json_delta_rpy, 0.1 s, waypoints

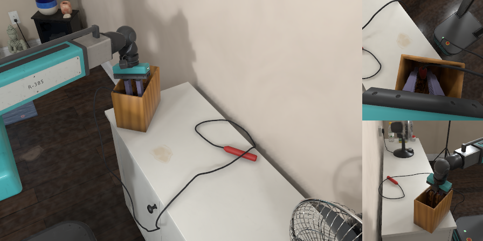R 592 152 99, -6 -29 -96, -72 68 -16, 30. Camera 249 -739 921, 38 62 -69, 86 -51 1

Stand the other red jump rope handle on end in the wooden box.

{"arm": {"position": {"x": 3.8, "y": 13.7, "z": 67.0}, "rotation": {"roll": 0.2, "pitch": -0.2, "yaw": 0.1}, "grip": 0.28}}
